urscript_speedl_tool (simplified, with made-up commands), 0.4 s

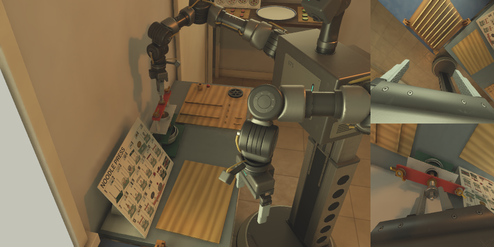R -147 858 1358, -2 100 -1, 37 0 -93, 31. L 143 697 570, 0 100 0, -31 0 95, 110. Base. Camera 1168, -2 61 79, 100 4 0

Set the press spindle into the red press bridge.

right: speedl(in_tool([0.000, 0.001, 0.003, 0.04, 0.00, 1.49]), a=5)
right: rq_move(253)
left: speedl(in_tool([0.000, 0.000, 0.000, 0.00, 0.00, 0.00]), a=5)
left: rq_move(0)
set_base([0.000, 0.000, 0.000])
